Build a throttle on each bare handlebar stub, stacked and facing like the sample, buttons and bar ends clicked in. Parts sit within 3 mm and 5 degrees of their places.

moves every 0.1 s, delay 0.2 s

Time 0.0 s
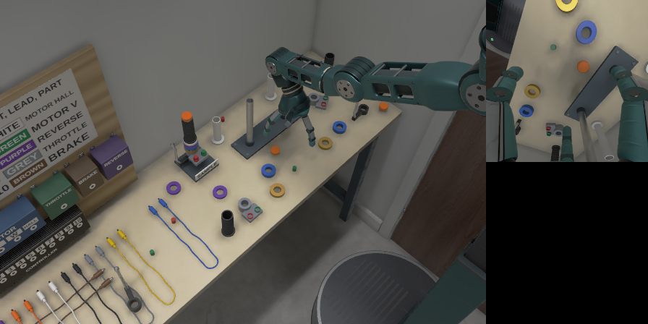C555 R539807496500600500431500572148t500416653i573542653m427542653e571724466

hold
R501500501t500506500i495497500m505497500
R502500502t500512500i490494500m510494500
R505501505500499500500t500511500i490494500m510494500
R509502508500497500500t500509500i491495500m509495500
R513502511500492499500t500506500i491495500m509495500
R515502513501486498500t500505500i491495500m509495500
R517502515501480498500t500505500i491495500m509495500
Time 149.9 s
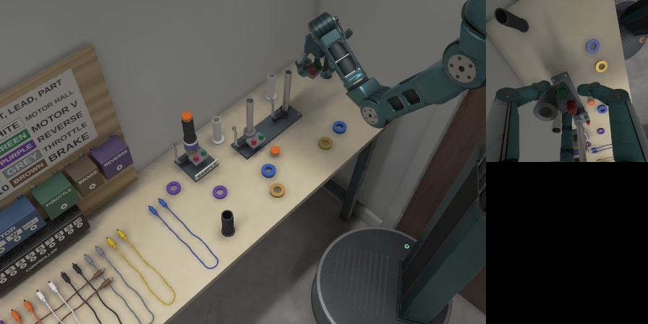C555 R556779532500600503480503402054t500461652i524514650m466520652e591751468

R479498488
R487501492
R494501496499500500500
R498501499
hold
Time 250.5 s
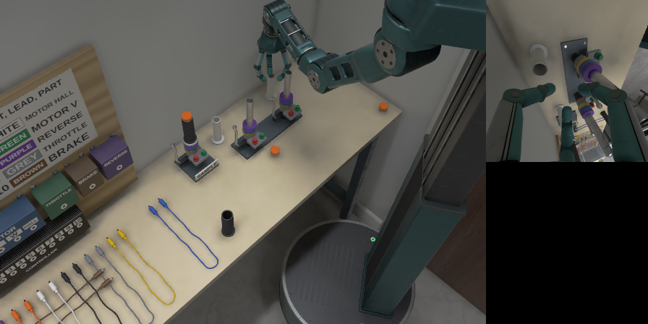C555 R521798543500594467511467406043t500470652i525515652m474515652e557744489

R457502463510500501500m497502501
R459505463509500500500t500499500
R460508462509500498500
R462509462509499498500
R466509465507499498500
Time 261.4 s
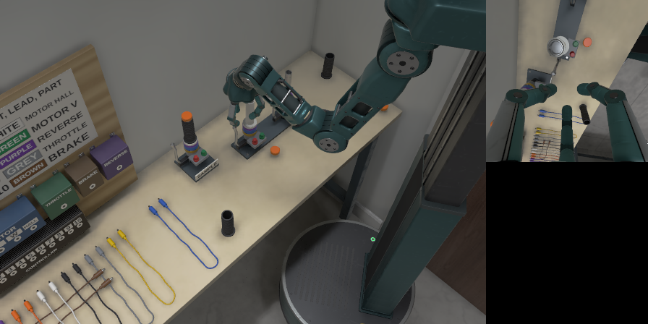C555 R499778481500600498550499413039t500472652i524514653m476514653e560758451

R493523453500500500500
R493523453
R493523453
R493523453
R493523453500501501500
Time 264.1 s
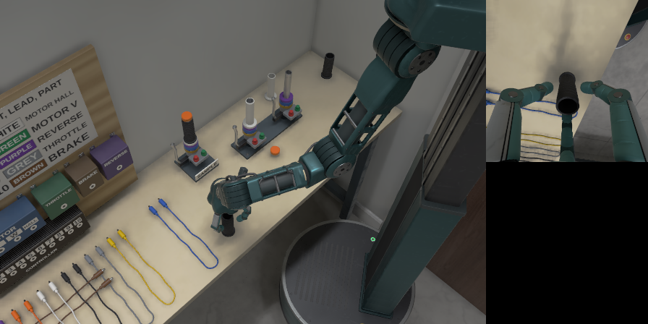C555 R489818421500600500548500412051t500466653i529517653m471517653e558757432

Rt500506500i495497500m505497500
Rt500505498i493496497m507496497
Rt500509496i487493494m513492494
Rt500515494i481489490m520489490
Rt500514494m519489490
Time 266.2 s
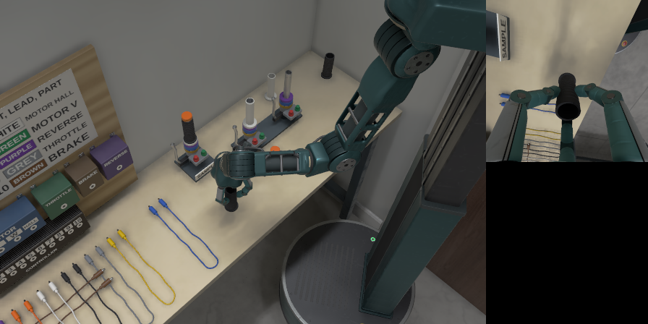C555 R492804436500600499548499412028t500479651i520511652m481511652e563759437

R507468540
R507468540
R508467541500500500500
R508467541
R508468541
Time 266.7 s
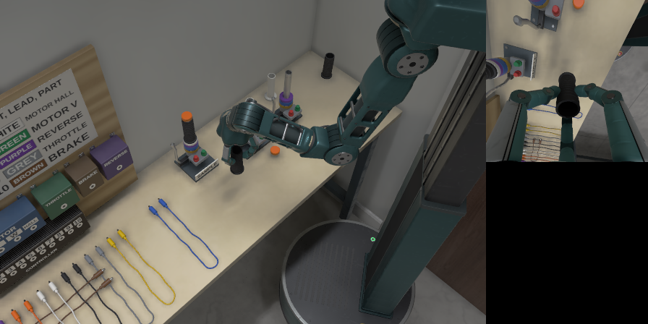C555 R496786458500600500549499413028t500479651i520511652m481511652e563759443

R508468541
R508469541
R508470539t500512495i481490491m520490490
R508474536501499500500i481490491m520490490
R507479533i481490491m520490490
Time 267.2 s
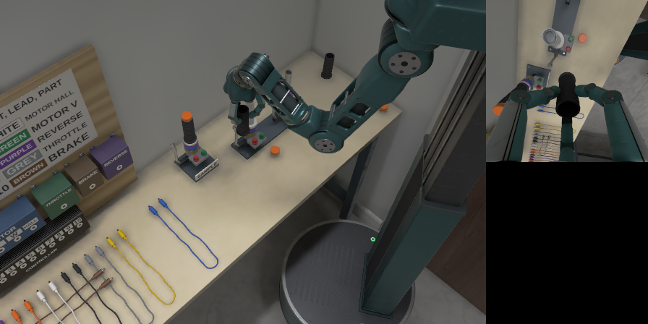C555 R501769480500600499549499413028t500479651i520511652m481511652e556757451

R506486527i481490490m520490490
R505491519i481490490m520490490
R503495511i481490490m520490490
R501498506t500511495i481491490m520491490
Ri481491490m520491490
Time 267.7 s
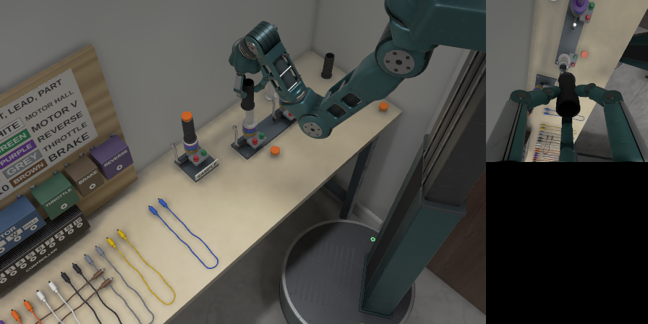C555 R504760495500600500550500413028t500479651i520511652m481511652e551753460

Ri481491490m520491490
Ri481491490m520491490
Ri481491490m520491489
Ri481491490m520491489
Ri481491490m520491489
Ri481491490m520491490
Ri480491490m520491490
Ri480491490m520491490
R501500501i480491490m520491490
R501500504i480491490m520491490
R502500510499500500500i480491490m520491490
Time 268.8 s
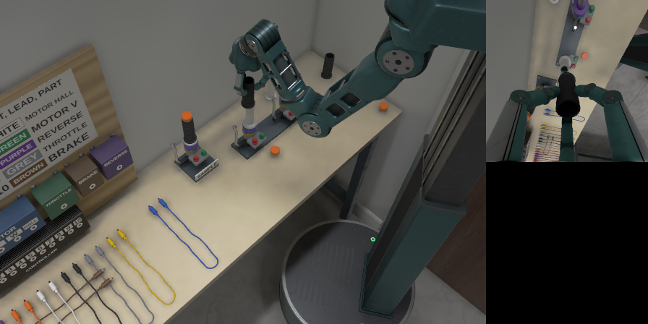C555 R504760496500600500550500413028t500479651i520511652m481511652e551753461

R503501514498500500500i480491490m520491490
R503504513498500500500i480491490m520491490
R502506510i480491490m520492490
R501507505i480491490m520492490
R501507501i480491490m520492490
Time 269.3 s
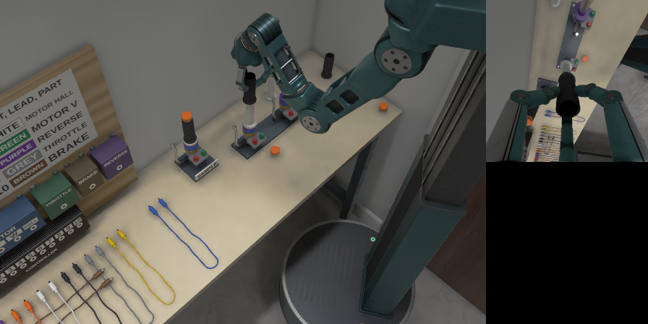C555 R506761501500600498550498413028t500479651i520511652m481511652e551753464

R500509499i480491490m520492490
R500512499i480491490m520492490
R500518500i480492490m520492490
R500524500i480492490m520492490
R500531500i480492490m520492490
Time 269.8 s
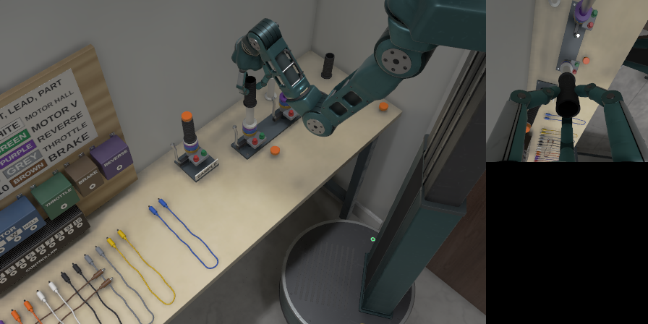C555 R506767502500600498550498413028t500479651i520511652m481511652e554754463

R500535500i480492490m520492490
R500532500i480492490m520492490
R500527500i480492490m521492490
R500519500i480492490m521492490
R500513500500500500500i480492490m521492490
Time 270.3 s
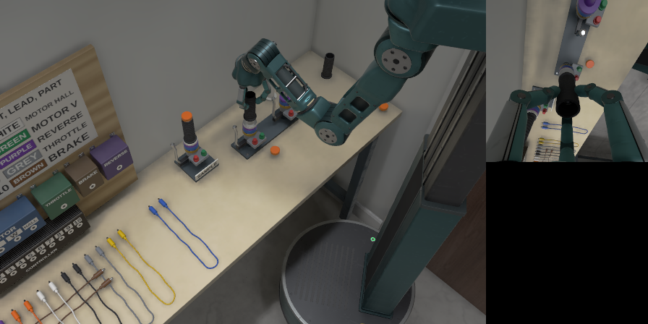C555 R506783502501600498550498413028t500479651i520511652m481511652e562758458

R500508500i480492490m521492490
R500504500i480492490m521492489
Ri480492490m521492489
Ri480492490m521492489
Ri480492490m521492489
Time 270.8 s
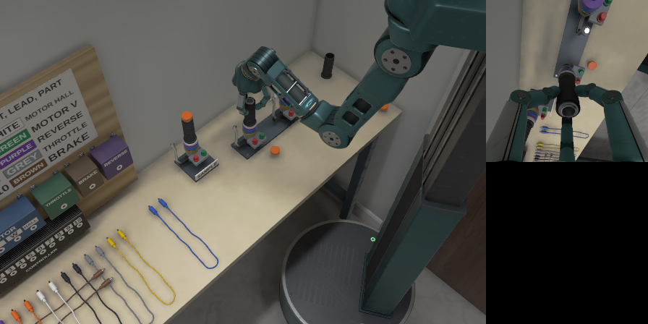C555 R506788502501600498550498413028t500479651i520511652m481511652e565759457

Ri480492490m521492490
Rt500508497i484494493m516494493
Rt500503499i494498498m506498498
Rt500499500i501500500m499500500
R500500500t500499500
Rt500498500i501501500m499501500
Rt500498500i502501500m499501500
Rt500494500i505503500m495503500
Rt500493501i506503500m493504500
Rt500494501m495503500
hold
R500499500t500498500
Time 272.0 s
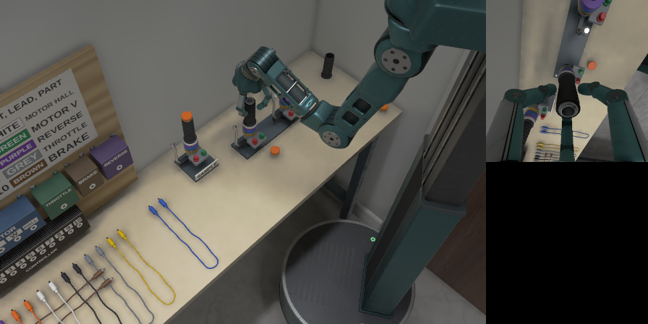C555 R506788502501600498550498413044t500471652i526515652m474515652e565759456

R500498500
R500495500
R500488500
R500482500
R500477500
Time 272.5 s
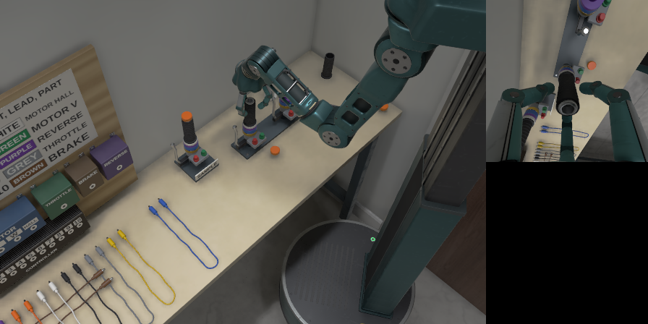C555 R506787502501600498550498413048t500468652i528516652m472516653e564759457

R501476500
R504480499t500501500i499500500
R509487499500502500500
R517495498501504500500
R525504496502507500500
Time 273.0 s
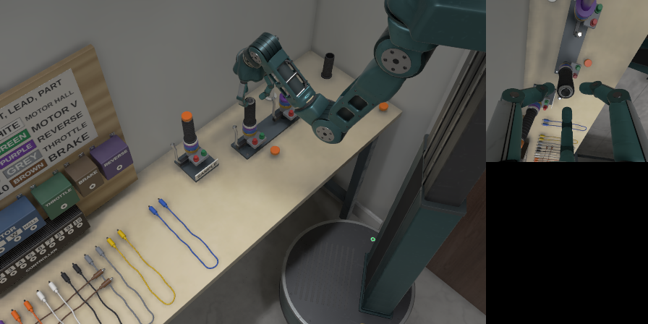C555 R507776502500600498550498413047t500468652i528516652m472516653e560757459

R529515495504511500500
R529526493505514500500
R524536491506516501500
R518543490506517501500
R512547489506518501500
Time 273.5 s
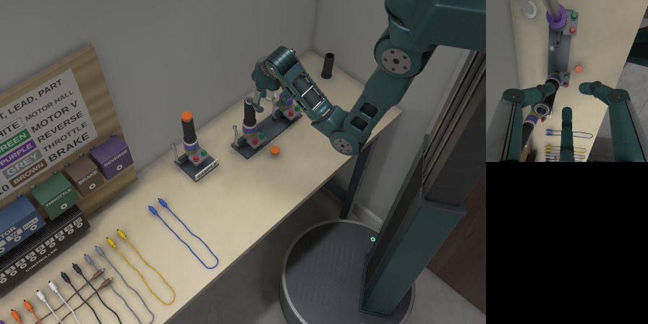C555 R520783499500600504532504405046t500469652i527516652m472516653e572761452

R508549489506518502500
R506549490506517502500
R505546491506517502500
R503541492505515502500
R502535494504511502500
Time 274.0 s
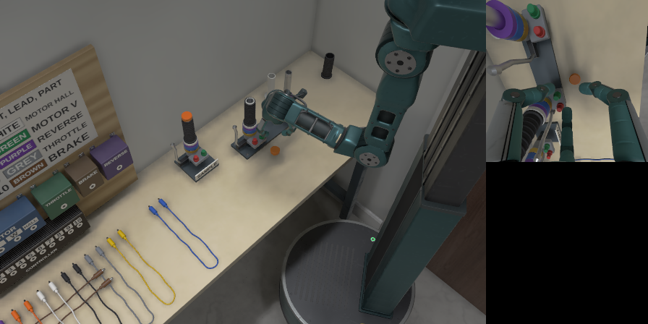C555 R526809494500599515500515401046t500469652i527516652m472516653e586762443

R501527497502507502500
R501519498501503501500
R500511499
R500505500
hold
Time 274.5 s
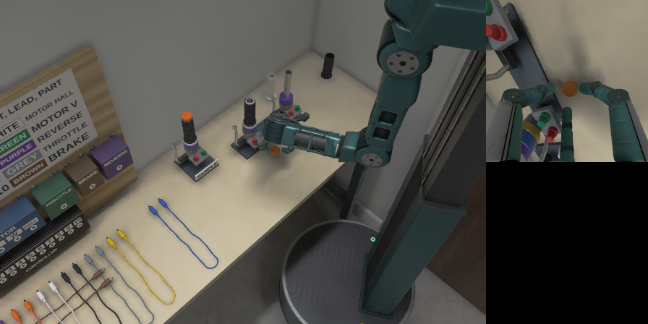C555 R527824492500598520485520403046t500469652i527516652m472516653e587762443

hold
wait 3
R500501500
R499503500
R499507500
R500511500
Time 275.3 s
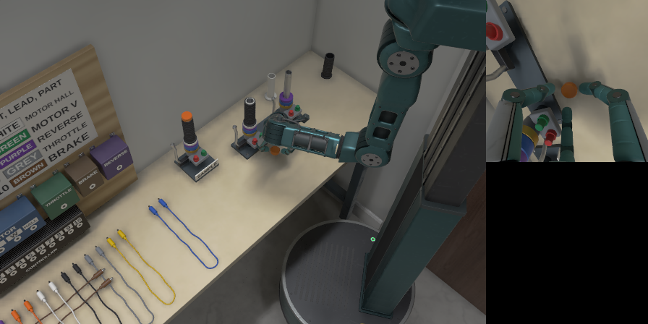C555 R527825492500598520485520403046t500469652i527516652m472516653e586762443

R500513500
R500512500t500502500i498499500m502499500
R500509500t500508500i493496500m507496500
R500505500t500511500i490494500m510494500
Rt500503500i498499500m502499500
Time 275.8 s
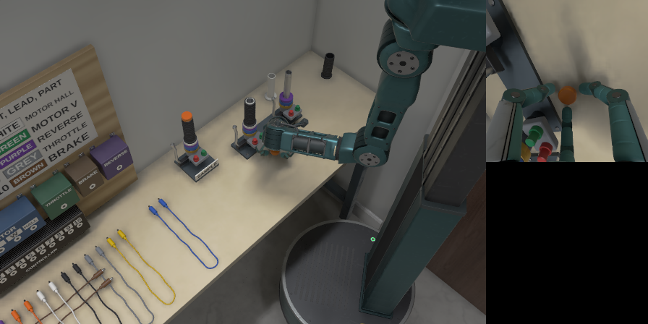C555 R527831492501598520485520403044t500470652i526515652m473515652e585762444

R500500500500501500500t500507497i491495496m510494496
Rt500516493i480488489m521488489
Rt500524488i470483481m530482480
Rt500523488i471483481m530483480
hold
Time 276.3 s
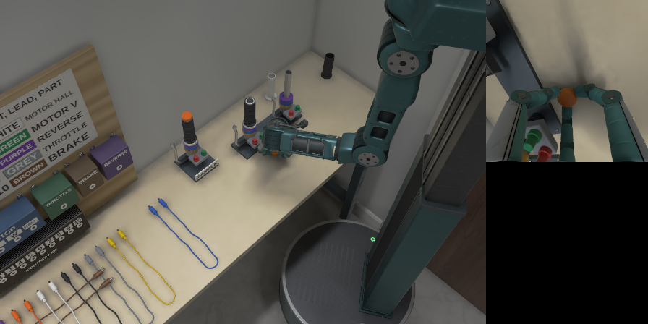C555 R527832492501598520485520403027t500479651i519511651m481511652e585762444

hold
R500499500
R500496500
R500490500
R500483500
R498475500500499500500
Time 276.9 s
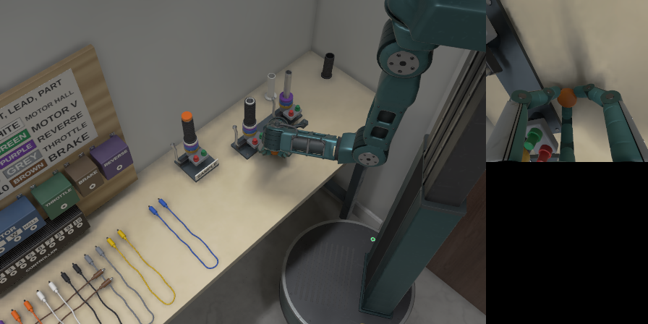C555 R527831492500598520485520403026t500480651i518510651m481511651e585762444

R496467500499498500500
R494460500499496499500
R492455500498496499500
R490452500498496499500
R490450500498495499500
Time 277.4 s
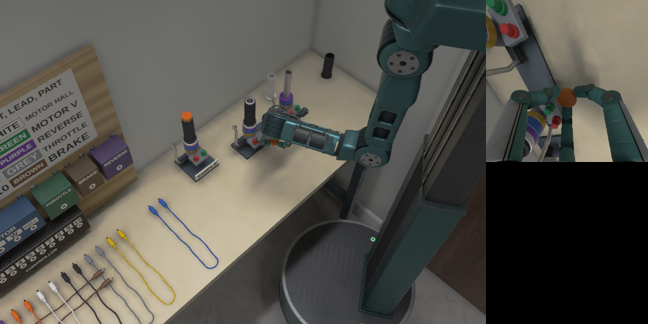C555 R525816492500598520488519403026t500480651i518510651m481511651e586762443

R489451500497495499500
R488451502497495499500
R484453504497495500500
R481457505497496500500
R478465508497497500500
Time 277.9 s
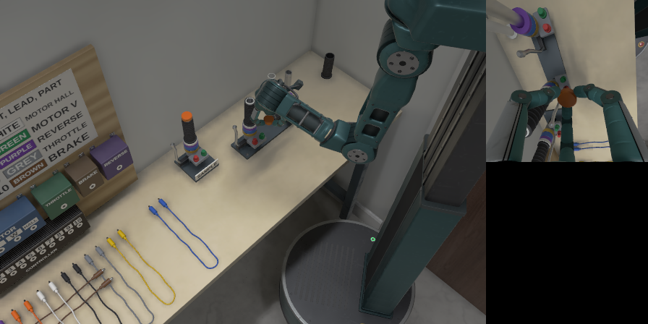C555 R520789492500599515497515401026t500480651i518510651m481511651e576762447

R476475510498497500500
R479485510499498500500
R484493509499499500500
R490497506
R495498503
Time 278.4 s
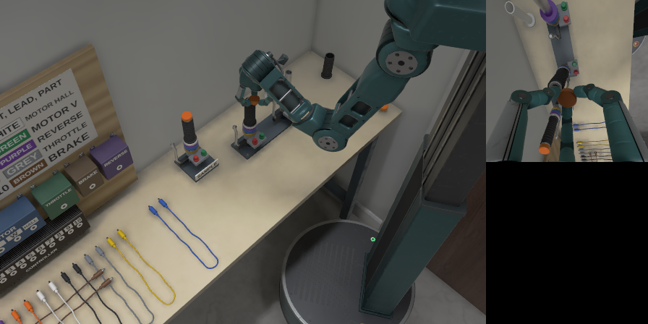C555 R508773496499599511503511401026t500480651i518510651m481511651e559758454

R498499501
R499500500
hold
hold
hold
R500500501
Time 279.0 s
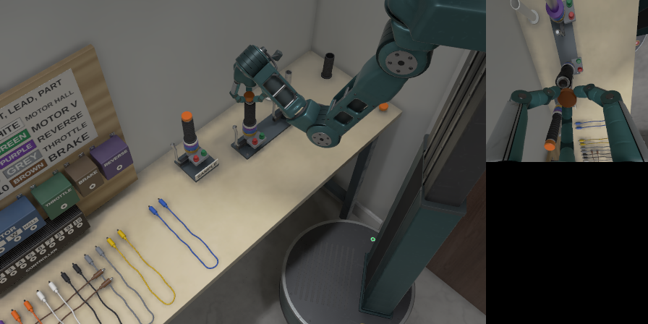C555 R505772498499599510503510401026t500480651i518510651m481511651e556756455

R501501504501500500500
R502502507503500501500
R502504509504500501500
R502507508
R501510504502500500500
R500510502
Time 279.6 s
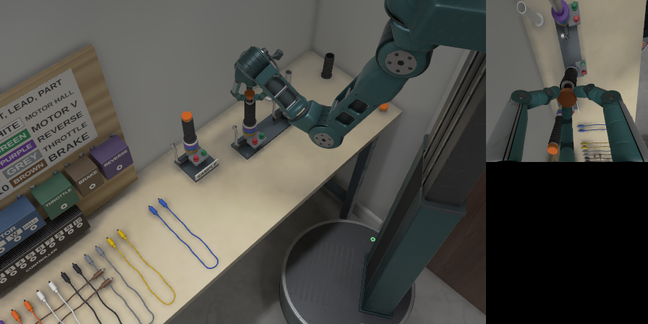C555 R506773501498599514503514401026t500480651i518510651m481511651e557757455

R500509500
R500508500
R500509500
R500509501
R500508500
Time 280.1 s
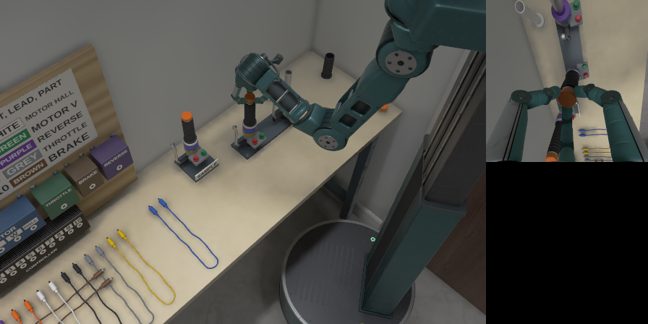C555 R506778502498599516503516401025t500480651i518510651m481511651e560758454

R500508500
R500509500i472485482
hold
hold
R500507501
R500505501
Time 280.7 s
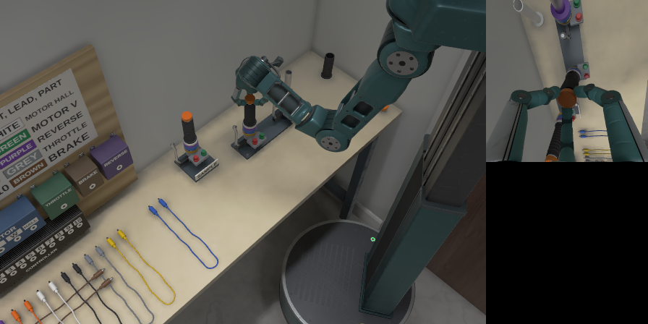C555 R506780502497599516503516401025t500480651i518510651m481511651e561758453

R500502501
R500499501
R500497501
R500497501
R500497500
hold
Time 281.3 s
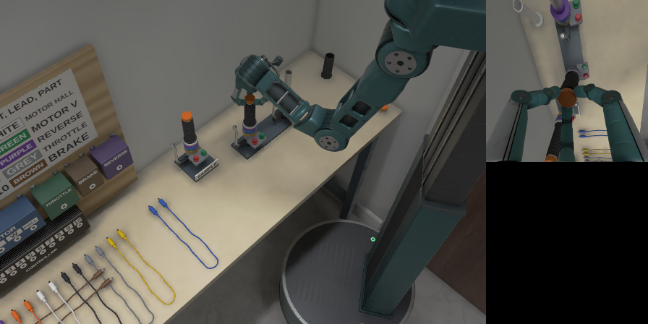C555 R506780502498599515503515401025t500480651i518510651m481511651e561758454

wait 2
R500498501t500517492i478488488m523486487
Rt500506498i492496497m508495497
R500499500t500499500i501500500m499500500
Rt500499500
Rt500498499i501501499m499501499
Rt500498499i501501499m499501499
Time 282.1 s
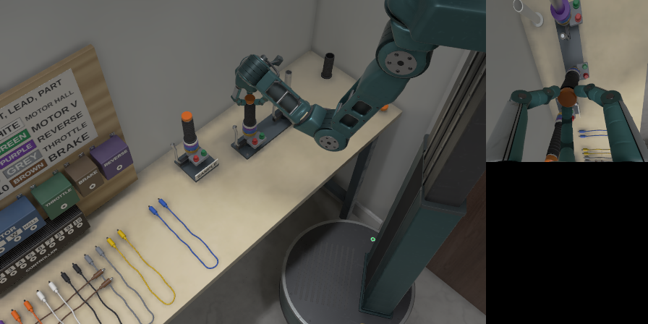C555 R506779502498599516503516401028t500478652i519511652m480511652e561758454

Rt500495500i504502500m496502500
Rt500495501i505503501m496503501
R501500500t500495501
R501499500t500497501
R500497500
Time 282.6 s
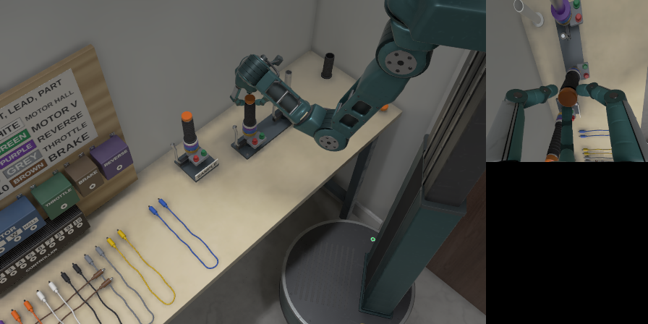C555 R506779502498599516503516401038t500473651i523513652m476514652e561758454

R500491500
R500486501t500499500
R502486506
R504489514
R506495524498499499500
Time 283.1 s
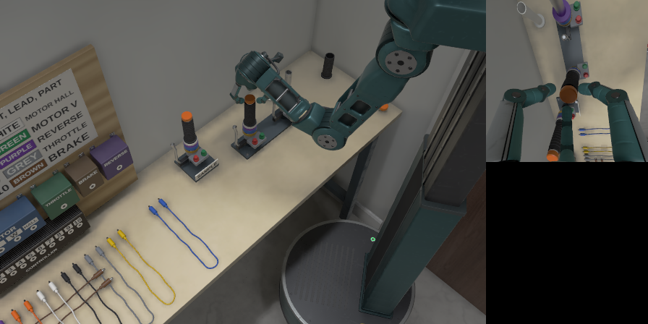C555 R506776502497599516503516401043t500470652i526515652m475515652e559758454

R508502532497499499500
R510508540497499499500
R511512545496498499500
R512515548496498498500
R513517548497498499500
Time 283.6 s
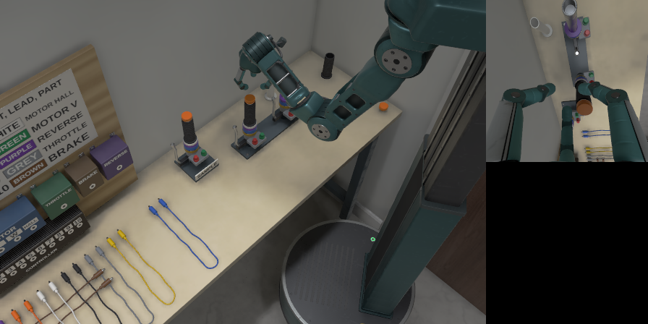C555 R510774516499599512505512401043t500470652i526515652m475515652e557756462

R515522546497498500500
R517527542497498500500
R518530538498498500500
R517532535498498501500
R515532530498499501500
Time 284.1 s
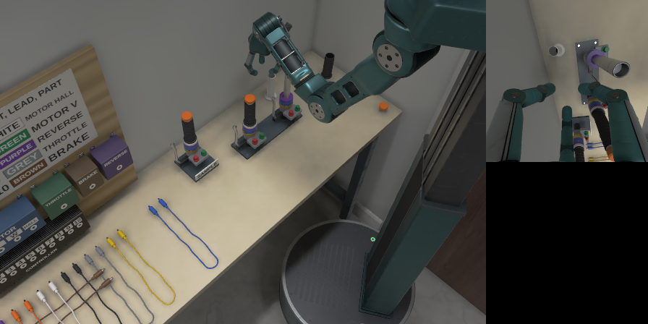C555 R517785540501600504509504400043t500470652i526515652m475515652e559752474

R512530523499499501500
R507525515
R504520508
R502512504
R501506501
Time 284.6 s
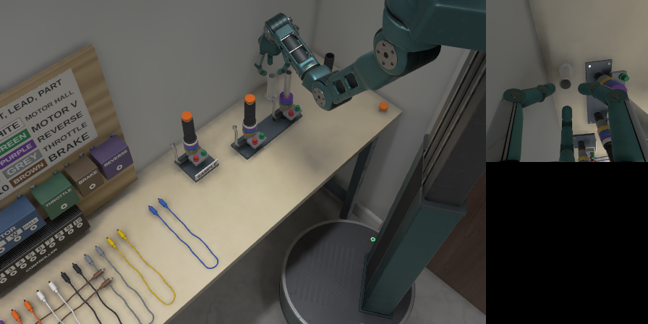C555 R524801555500600500511500401043t500470652i526515652m475515652e561750482

R500503500500500500500
hold
hold
hold
hold
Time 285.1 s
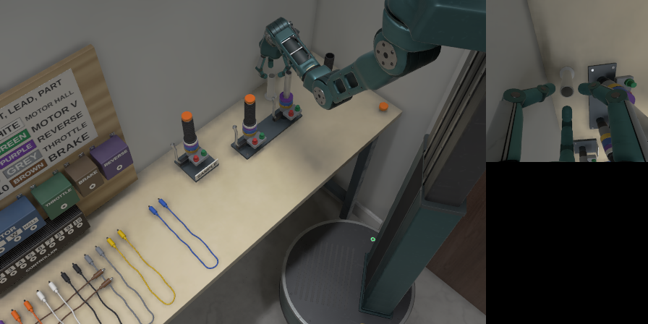C555 R525805556499600500511500401043t500470652i526515652m475515652e562750482

R499501499
R499503500
R500509500
R500514500500499499500
R500519499
R499521500
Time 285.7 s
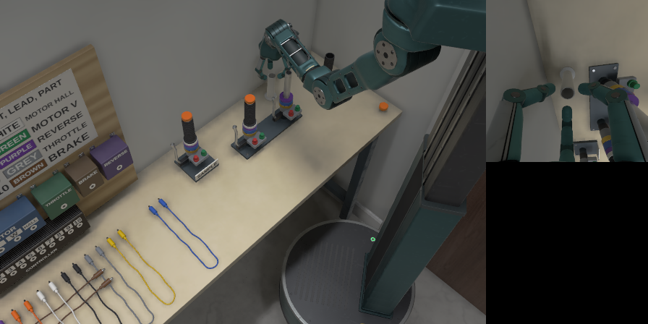C555 R525808556500600500511500401043t500470652i526515652m475515652e561750482

R500520500
R500517500t500502500i498499500m502499500
R500511500t500508500i493496500m507496500
R500506500t500511500i490494500m510494500
Rt500511500i490494500m510494500
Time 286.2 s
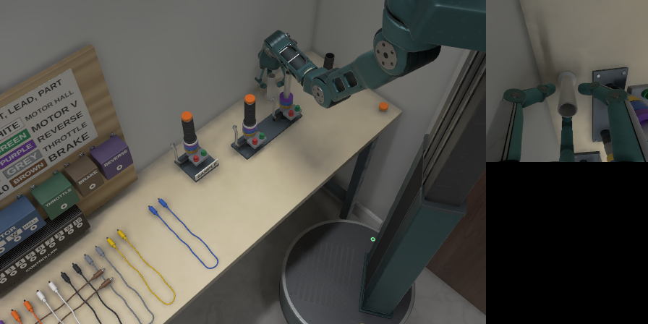C555 R525818556501600500512500401041t500471652i525514652m475514653e561749483

Rt500502499i496498498m504498498
Rt500506497i491495495m509495495
Rt500512494i484491491m516491491
Rt500515493i483490490m518490490
Ri483490491
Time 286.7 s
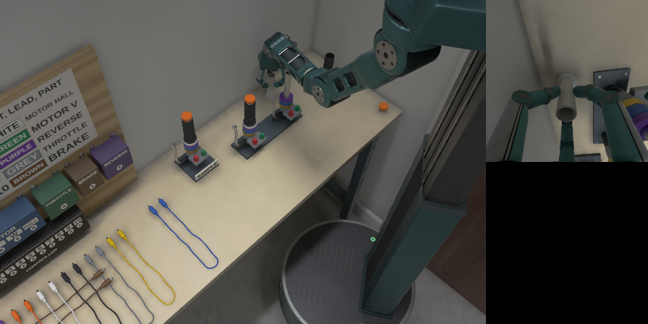C555 R525819556500600500512500401023t500480652i517510651m484509652e561749483

Rt500513494
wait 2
R500498500
R500495500
R500488499
R501480499
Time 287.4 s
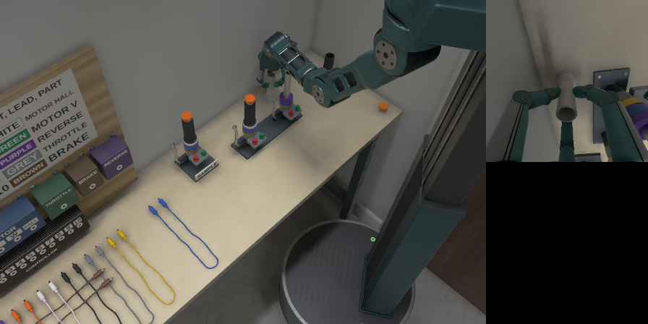C555 R525818556500600500512500401021t500481651i516509651m485509651e561749483

R501470496
R502462493
R503455490501500500500
R504449488
R505447486
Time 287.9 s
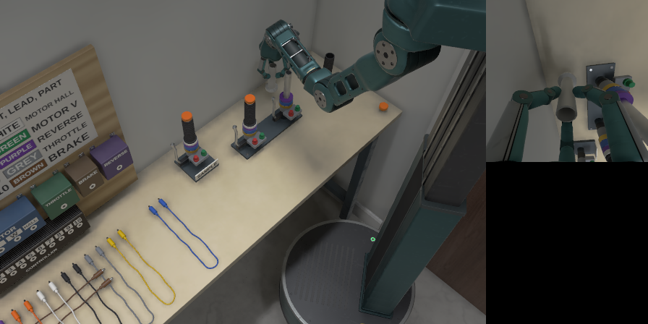C555 R525803554500600501512501401021t500481651i516509651m485509651e562751480

R505447485499501499500
R504447485
R504448485
R505454485
R505460484498500500500
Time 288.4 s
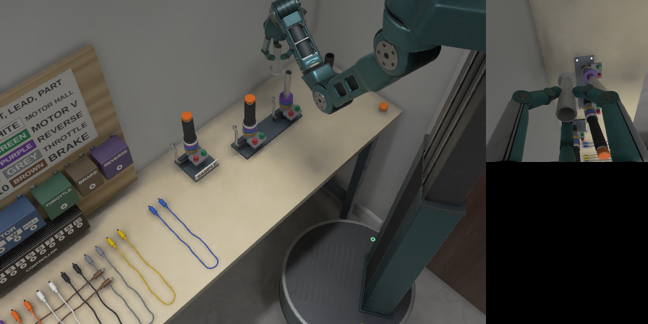C555 R528775546500600502511502401021t500481651i516509651m485509651e562751479

R505471484i484489491m516490491
R505481486i484489491m516490491
R503490490i484489491m515490491
R501495495i484489491m515490491
R501498498i484489491
